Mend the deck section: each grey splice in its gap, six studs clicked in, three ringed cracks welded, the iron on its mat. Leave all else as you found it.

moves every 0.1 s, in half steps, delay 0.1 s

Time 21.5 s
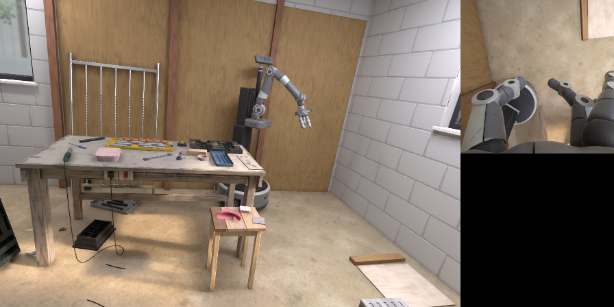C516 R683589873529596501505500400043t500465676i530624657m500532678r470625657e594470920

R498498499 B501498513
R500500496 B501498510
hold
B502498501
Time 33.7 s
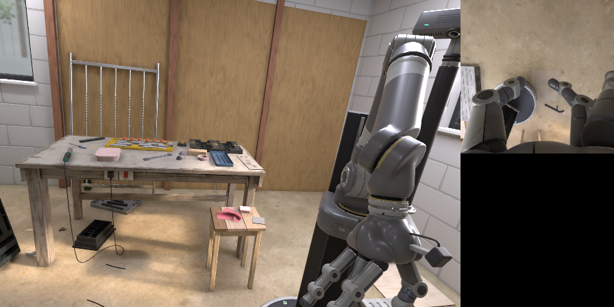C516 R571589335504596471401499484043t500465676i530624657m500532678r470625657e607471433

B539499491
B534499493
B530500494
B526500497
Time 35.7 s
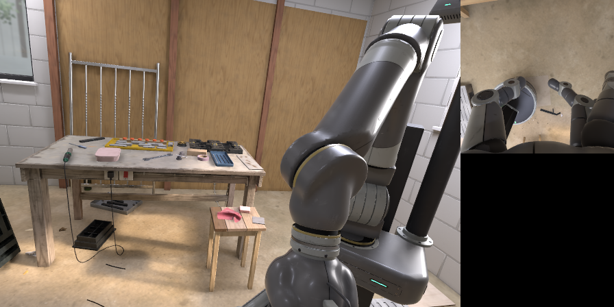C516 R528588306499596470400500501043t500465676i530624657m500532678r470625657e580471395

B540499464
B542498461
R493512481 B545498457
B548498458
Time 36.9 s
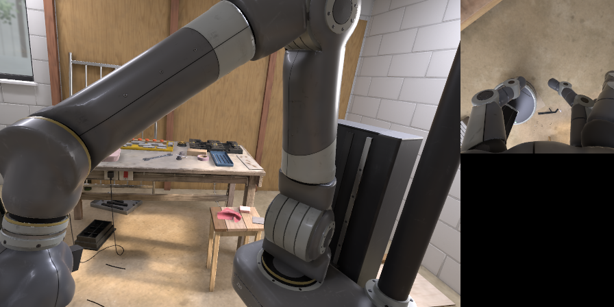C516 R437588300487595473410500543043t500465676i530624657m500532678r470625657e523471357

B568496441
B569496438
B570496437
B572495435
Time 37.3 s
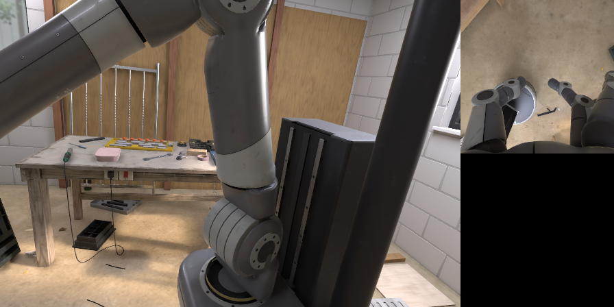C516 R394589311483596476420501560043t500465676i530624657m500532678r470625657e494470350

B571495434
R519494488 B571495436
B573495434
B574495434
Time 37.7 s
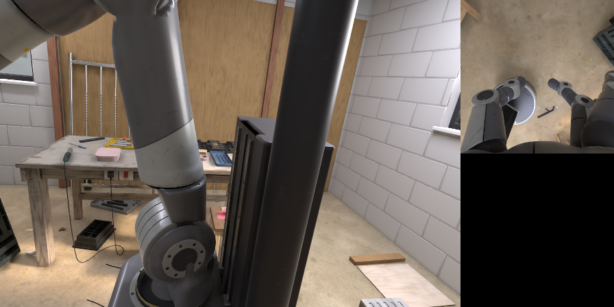C516 R360587324477596482433498575043t500466676i530624657m500532678r470625657e463470348

B575494432
B575494433
B575495435
B574495434
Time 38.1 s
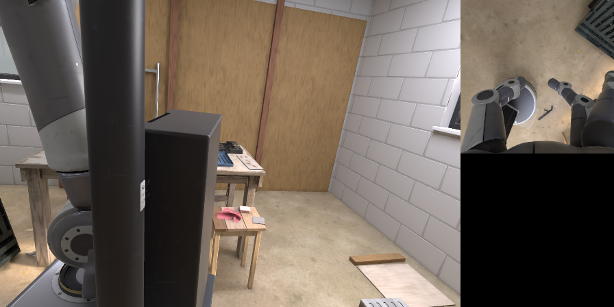C516 R320589357475596485451501587043t500466676i530624657m500532678r470625657e427470353

B574495434
B574495435
B573495436
B573495437
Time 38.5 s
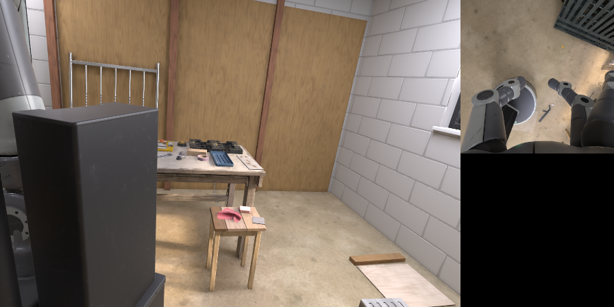C516 R292588388472596492471499596043t500466676i530624657m500532678r470625657e397470364

B573495438
B571496439
B570496440
B569496441
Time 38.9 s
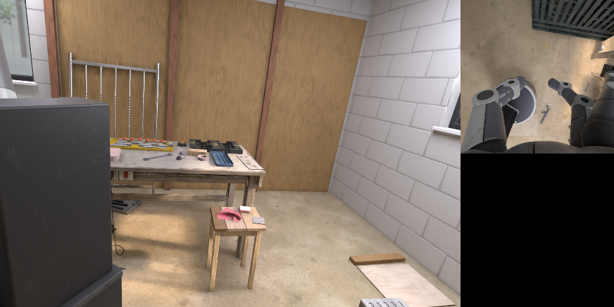C516 R272589430471596497492501600043t500466676i530624657m500532678r470625657e366470382

B568496442
B566497443
B564497445
B562497445
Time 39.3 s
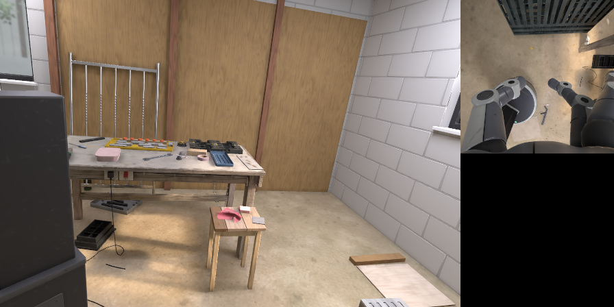C516 R260589467471596503510500599043t500466676i530624657m500532678r470625657e344470404

B560497446
B559497448
B557498451
B554498453
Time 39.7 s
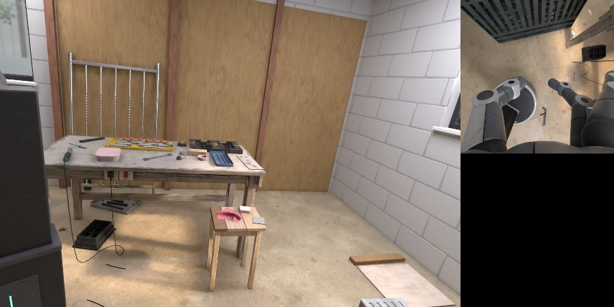C516 R256588503472596508527500596043t500466676i530624657m500532678r470625657e327470427

B552498453
B549498456
B546498459
B544498461
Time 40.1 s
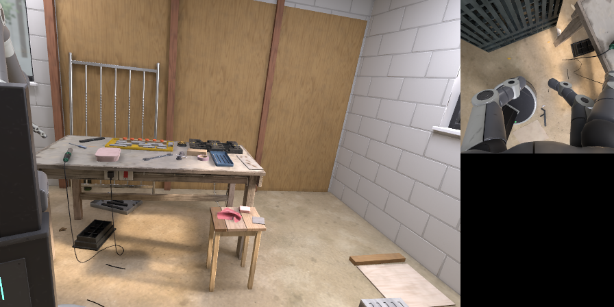C516 R257589534473596512541500591043t500466676i530624657m500532678r470625657e317470449

B541499464
B538499467
R499498497 B535499468
B533499470
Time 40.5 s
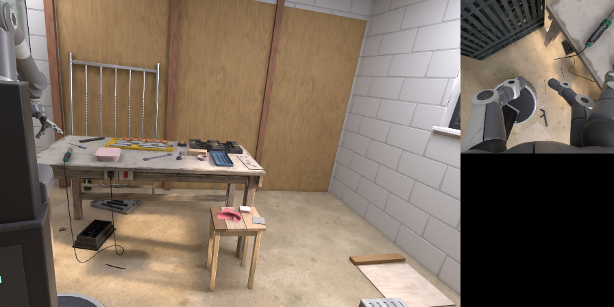C516 R261588557475596515551500586043t500466676i530624657m500532678r470625657e310470467

R500500500 B530499474
B526499477
B522500481
B519500484
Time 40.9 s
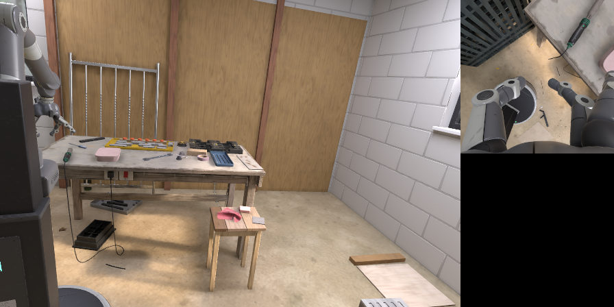C516 R266589574476596517558500581043t500466676i530624657m500532678r470625657e307470481

R498500499 B516500485
R498500499 B513500487
B510500490
B506500493
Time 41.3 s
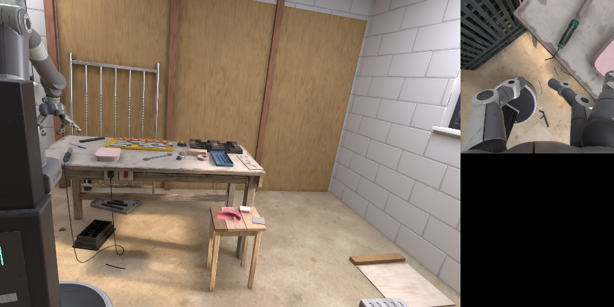C516 R268588582477596518561500579043t500466676i530624657m500532678r470625657e306470488

hold
hold
B500500500
hold
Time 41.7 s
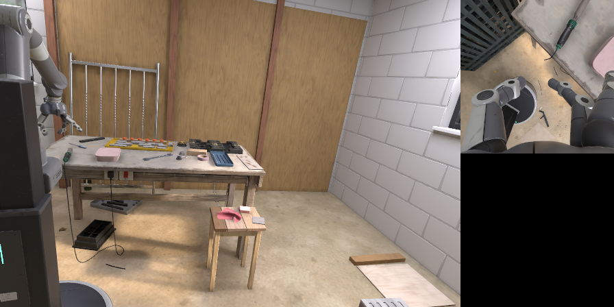C516 R268588583477596518562500579043t500466676i530624657m500532678r470625657e306470490

hold
hold
R505500499500486496500
R511500497498472492500
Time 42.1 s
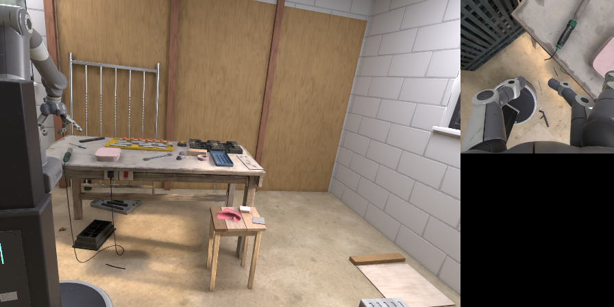C516 R268588583477596518560500580043t500466676i530624657m500532678r470625657e306470490

R516502496497460486500
R520502494499448483500
R522502490498442480500
R524502491496440479500
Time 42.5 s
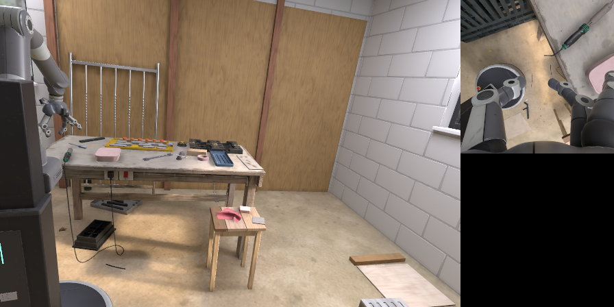C516 R272589582483598510529496595043t500466676i530624657m500532678r470625657e305471492

R524504491496438479500
R522504490496438479500
R523502489498438480500
R522502490503438480500
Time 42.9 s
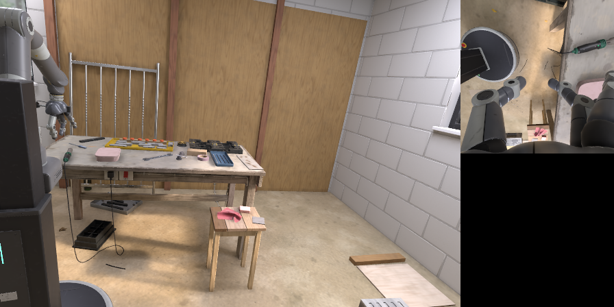C516 R278590579496600502481497598043t500466676i530624657m500532678r470625657e303472495

R523502489509438482500
R524502487512440484500
R524502487514440485500
R526502488516438486500
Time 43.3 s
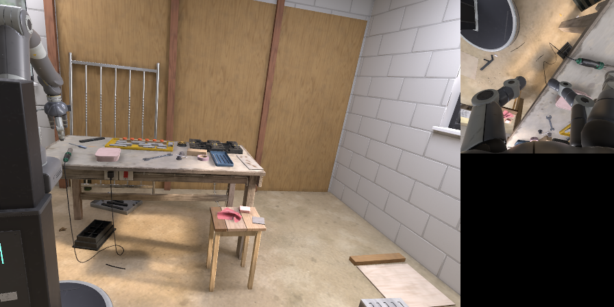C516 R284590577506599510438496578043t500466676i530624657m500532678r470625657e305471491

R526502488517438487500
R526502485517440487500
R524502487515444488500
R522502490513450489500
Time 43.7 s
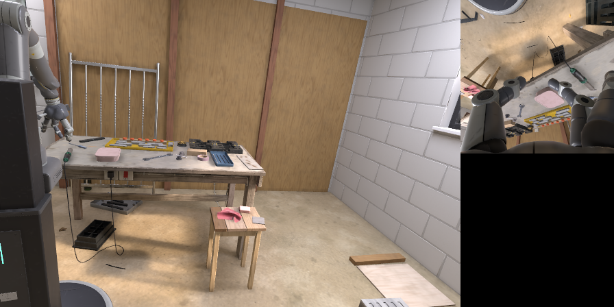C516 R289591574507596526408496540043t500466676i530624657m500532678r470625657e312469481

R517502492510462492500
R510502495509474494500
R505502499505486496500
hold
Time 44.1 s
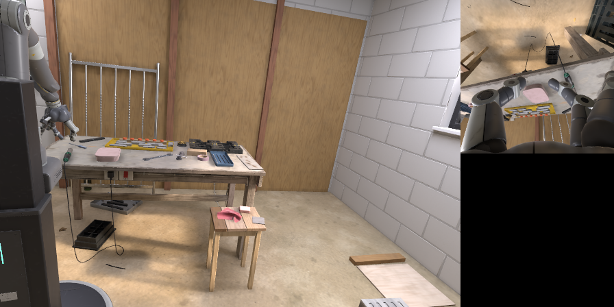C516 R292591573505594534401500514043t500466676i530624657m500532678r470625657e316469474

hold
hold
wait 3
B501500498
B504500493
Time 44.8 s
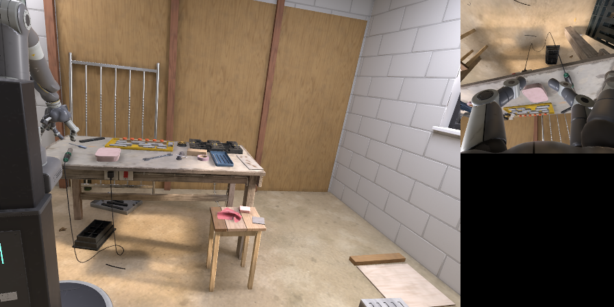C516 R292591573505594534401500514043t500466676i530624657m500532678r470625657e316469474

R500500500 B509500486
B514500479
B519500472
R502500501 B523499465
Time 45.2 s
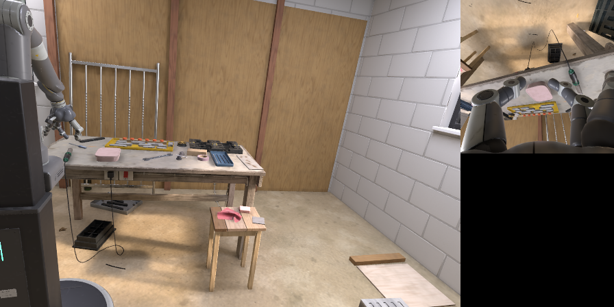C516 R297591579507594534402500519043t500466676i530624657m500532678r470625657e316469477

B527499457
B531499453
B535498447
B539498440
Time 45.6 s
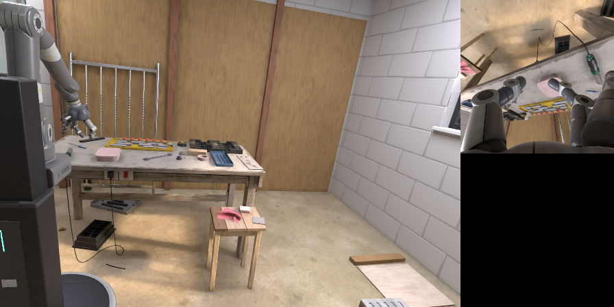C516 R310591593511594533405500532043t500466676i530624657m500532678r470625657e315469489

R502502501 B542498436
B544497431
R503500499 B547497426
B549497425
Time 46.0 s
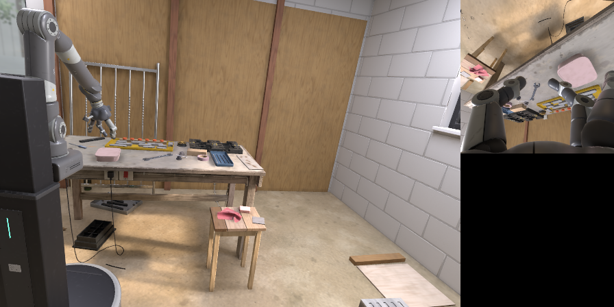C516 R334591610518594530414500551043t500466676i530624657m500532678r470625657e317469507

R506506506 B552496423
B553496419
B554496419
R483486482503500499500 B552496418
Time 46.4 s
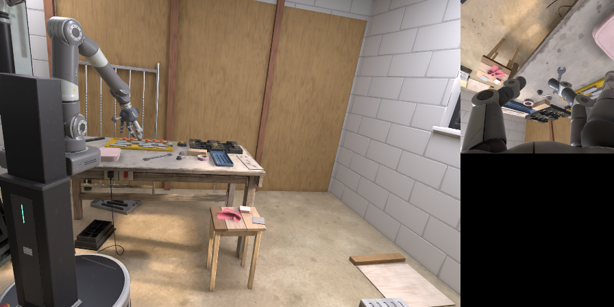C516 R368592626524594524429500571043t500466676i530624657m500532678r470625657e324469529

B551496418
B551496419
B551496420
B550496423
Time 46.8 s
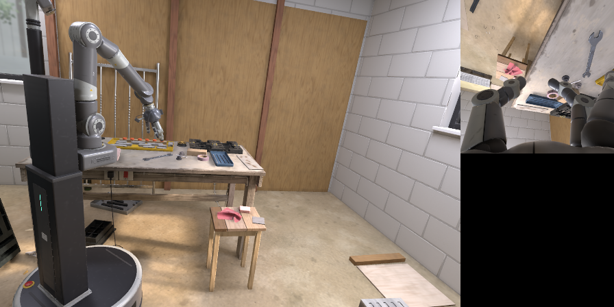C516 R401591630529594517449500586043t500466676i530624657m500532678r470625657e336469547

B548496427
B546496430
B543496435
B539497440
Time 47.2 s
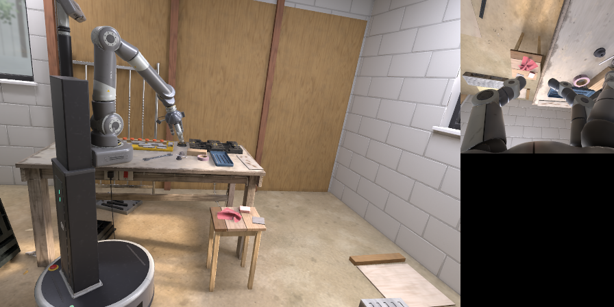C516 R433591627533594510470500595043t500466676i530624657m500532678r470625657e352469562

B536497445
B533497450
R500500500 B529498457
B525498464
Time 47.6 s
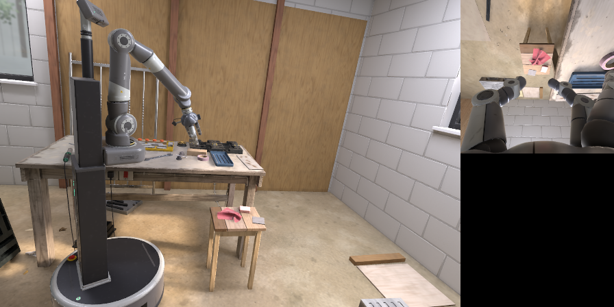C516 R457591620534594505487500599043t500466676i530624657m500532678r470625657e366469570

B521498470
B516499478
B511499485
R496498502 B506499490
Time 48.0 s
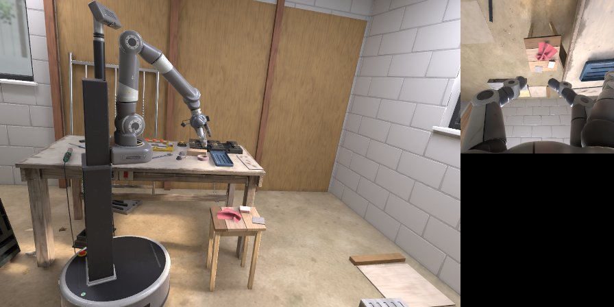C516 R468591616534594502495500600043t500466676i530624657m500532678r470625657e374469574

B503499497
B505499506
B511499517
B518499532
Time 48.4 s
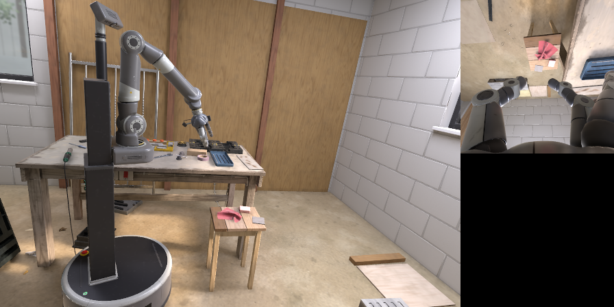C516 R470591618535594502495500600043t500466676i530624657m500532678r470625657e377469575

B524500547
B530501560
R501500503 B535502570
B538502577
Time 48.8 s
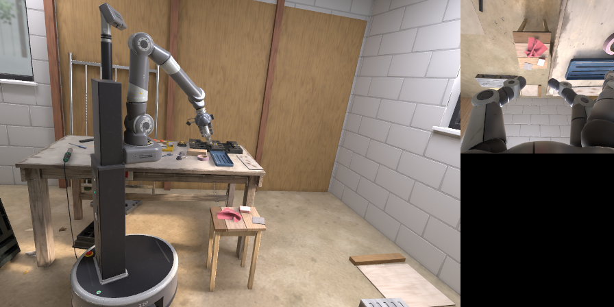C516 R473591637534594506483500599043t500466676i530624657m500532678r470625657e385469582

R499500502 B541503582
R497500501 B544504585
B545504586
B544504582
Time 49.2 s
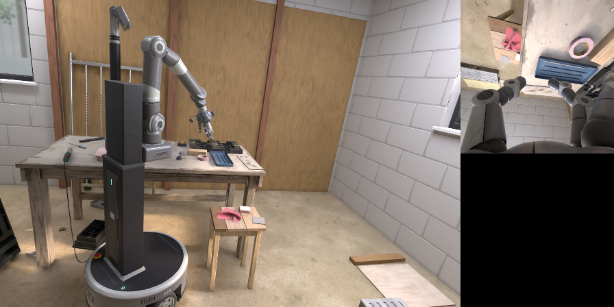C516 R470591671532594514461500592043t500466676i530624657m500532678r470625657e396469597

B542504578
B539504572
B535504564
B530503554
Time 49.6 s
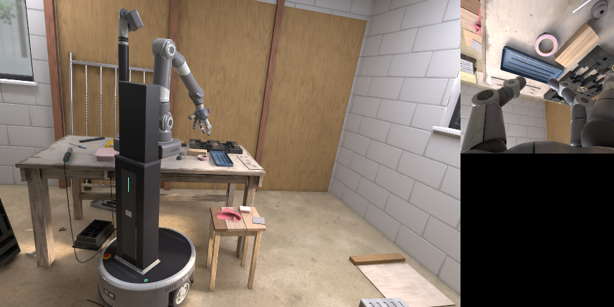C516 R459591703528594520441500581043t500466676i530624657m500532678r470625657e404469614

B525503542
B518502530
R501500498 B511502517
R503498495
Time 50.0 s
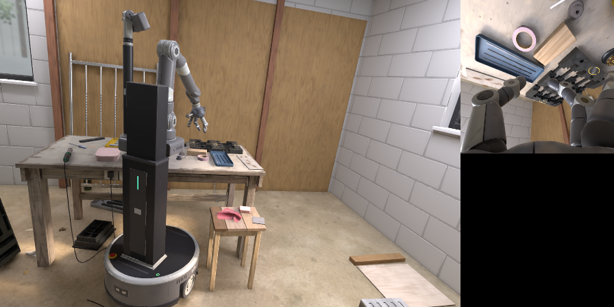C516 R451591719525594523432500573043t500466676i530624657m500532678r470625657e407469626

hold
R501500498
hold
hold
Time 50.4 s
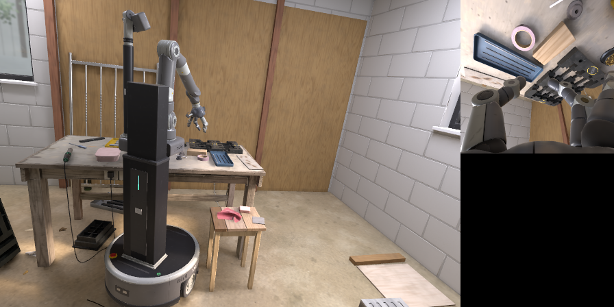C516 R451591719525594524432500573043t500466676i530624657m500532678r470625657e407469626

hold
B501500501
B504500510
B510500525
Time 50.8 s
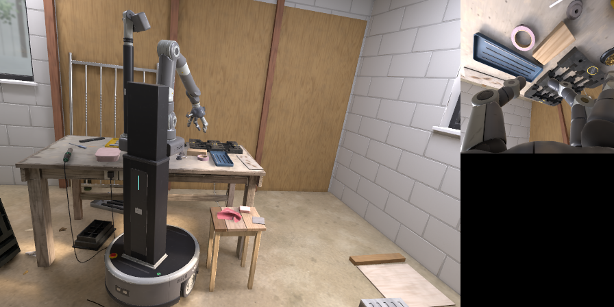C516 R451591719525594524432500573043t500466676i530624657m500532678r470625657e407469627

R499500502 B517501541
B523501552
B526501557
R499500502 B528501562
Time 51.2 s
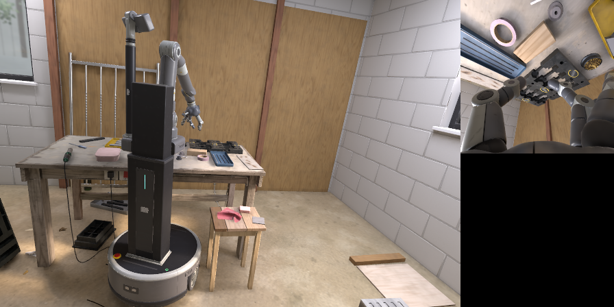C516 R437591733521594527422500562043t500466676i530624657m500532678r470625657e407469634

B527501563
B525501559
B521501550
B515500537
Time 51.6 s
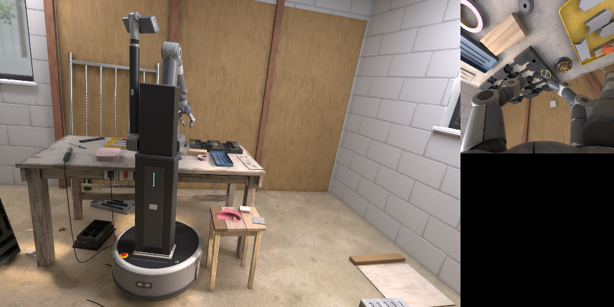C516 R417591750516594530412500547043t500466676i530624657m500532678r470625657e406469647

R501500498 B508500521
hold
R504500498
hold
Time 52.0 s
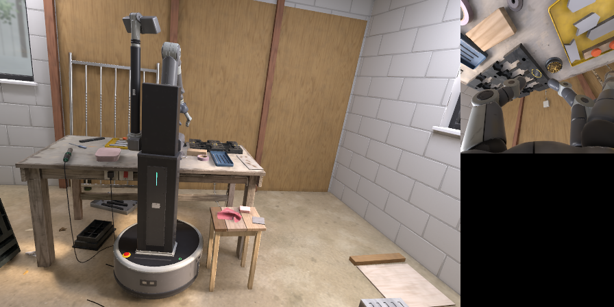C516 R411591753515594531409500543043t500466676i530624657m500532678r470625657e405469652

hold
hold
hold
hold
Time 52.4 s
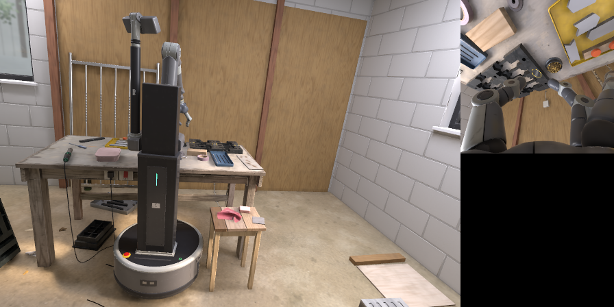C516 R411591753514594531409500542043t500466676i530624657m500532678r470625657e405469651

R466500498497492501500
R432500496495486501500
R413502496493482500500
R406502496490480501500
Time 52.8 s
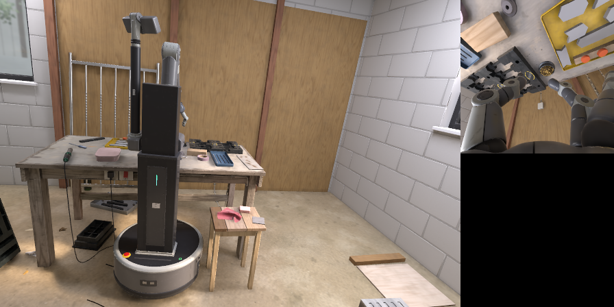C516 R401591753512595530407501536043t500466676i530624657m500532678r470625657e405469652

R403500494490478501500
R404500493492478502500
R404500493491478504500
R404502495489478503500
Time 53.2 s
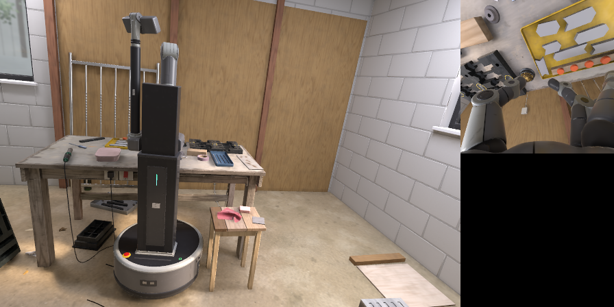C516 R380591751507597525402502520043t500466676i530624657m500532678r470625657e401469656

R403502497490478501500
R403502494492480502500
R403502494491480504500
R404502495491478504500
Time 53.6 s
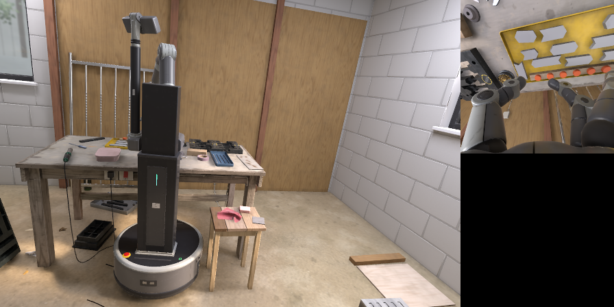C516 R358592750503598519400503504043t500466676i530624657m500532678r470625657e396470664

R404502495491478504500
R405500494492480502500
R418500497492482502500
R436502498493486503500
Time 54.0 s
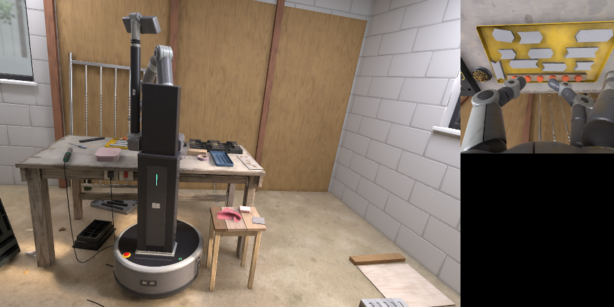C516 R337592749500599512401501487043t500466676i530624657m500532678r470625657e388472672

R466500498496492502500
hold
hold
R502500501502500501500
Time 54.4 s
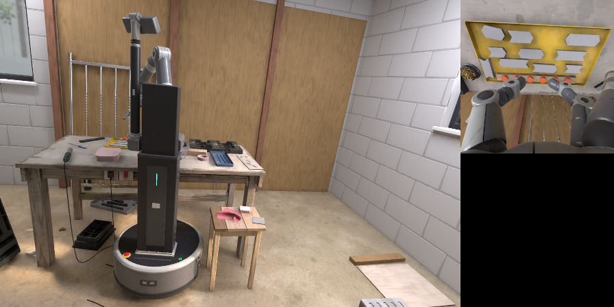C516 R330592749499600509402500482043t500466676i530624657m500532678r470625657e385474676

hold
hold
hold
hold
R502500501
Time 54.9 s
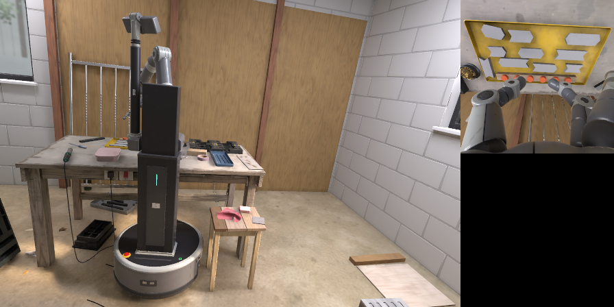C516 R330592749498599510402500482043t500466676i530624657m500532678r470625657e385473676

hold
R502500501
hold
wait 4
R490508494500512500500t500504500m500495500
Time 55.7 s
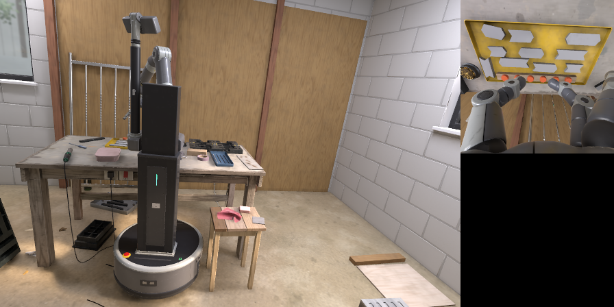C516 R331592749498599510402500482043t500466676i530624657m500532678r470625657e385473676

R478518486497526501500
R466526479497538501500t500504500
R459534475497548501500m500496499r500499501
R452542468497558501500t500507498i500495504m500489497r500495505
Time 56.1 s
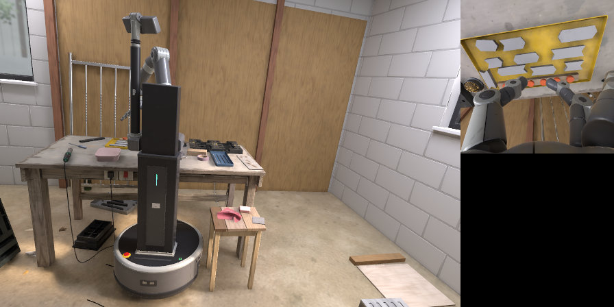C516 R325597746500600508400500505035t500469676i530624657m500528678r470625657e382475677

R445546464496566502500t500502500i500501500m500497500r500500501
R440548463496568502500t500506499i500496504m500492498r500496504
R443548463496568502500t500498501i500503498m500506502r500502498e442524507
R443548463496570502500
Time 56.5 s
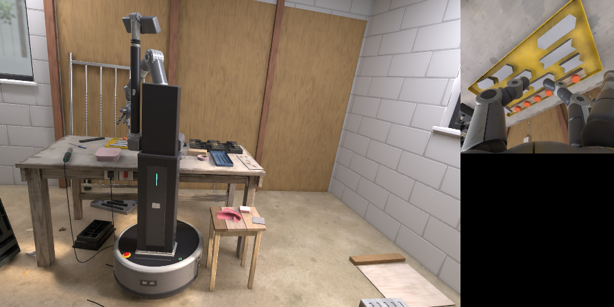C516 R313607738503600505415500553024t500473675i530623659m500521676r470622660e372479681

R443546463497568505500
R445546464499566506500r500504496
R448544466499564506500
R455540470498556503500
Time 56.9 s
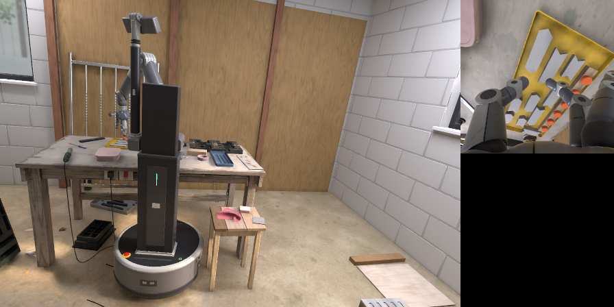C516 R300618730502600501453500588032t500471676i530624658m500527678r470622660e359484681

R464538475498544503500r500504496
R477544484500528504500r500503497
R488548493501512503500
R497534498
